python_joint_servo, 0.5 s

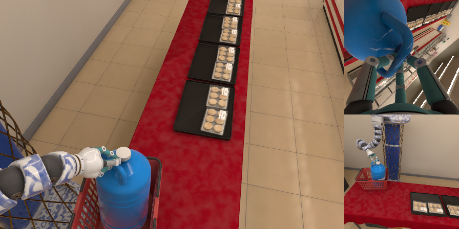R joints 16 7 29 35 102 -26 -17, 639 -86 445, 40 66 -63, 32 55 77, 4, tips 0 -17 146, 5 -4 145, -5 -3 144. Torso joints 784. Camera 910 -528 1194, -14 66 -74, 97 22 2
arm.servo_j([0.278, 0.118, 0.502, 0.610, 1.774, -0.461, -0.293])
arm.gripper.move(0.004)
arm.move_thumb(0.000, -0.017, 0.146)
arm.move_index(0.005, -0.004, 0.145)
arm.move_middle(-0.005, -0.003, 0.144)
torso.move(0.784)

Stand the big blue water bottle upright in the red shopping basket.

arm.servo_j([0.376, 0.094, 0.500, 0.613, 1.799, -0.463, -0.405])
arm.gripper.move(0.018)
arm.move_thumb(0.000, 0.002, 0.135)
arm.move_index(-0.019, -0.013, 0.126)
arm.move_middle(0.016, -0.011, 0.127)
